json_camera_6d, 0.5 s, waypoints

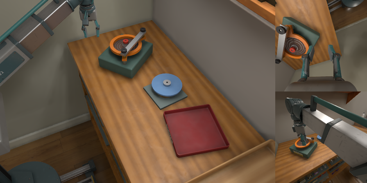R -222 -281 1162, 0 66 75, -100 5 -4, 44. Base. Camera 916, -1 -66 -75
{"arm": {"position": [-0.222, -0.281, 1.162], "rotation": [0.065, 0.751, -0.657, -0.998, 0.050, -0.042], "gripper": 0.044}, "base": [0.000, 0.000, 0.000]}

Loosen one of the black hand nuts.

{"arm": {"position": [-0.087, -0.254, 1.141], "rotation": [-0.611, 0.597, -0.520, -0.792, -0.450, 0.413], "gripper": 0.044}, "base": [0.000, 0.000, 0.000]}
